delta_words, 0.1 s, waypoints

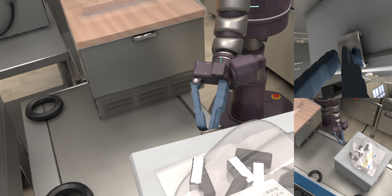R 78 595 641, -33 50 -80, 92 -2 -39, 8. Camera 1392, -8 59 80, 99 13 0

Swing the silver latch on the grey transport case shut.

R right 1 up 11 away 25 tipaway 0 open 32
